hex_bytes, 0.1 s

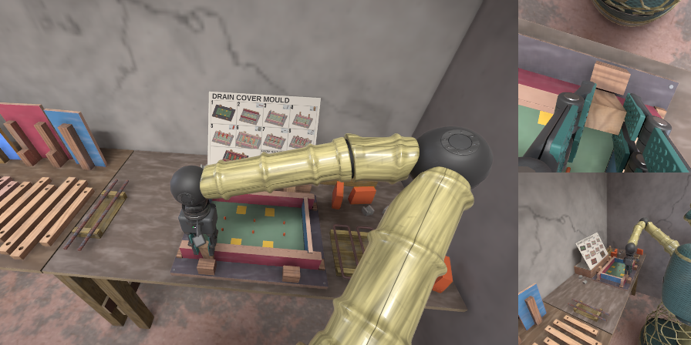R -135 603 370, 0 100 0, -100 1 8, 30. Base. Camera 1492, 2 67 75, 100 -3 0

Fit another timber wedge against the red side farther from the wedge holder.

7FD7FC823800800800D4F800800800
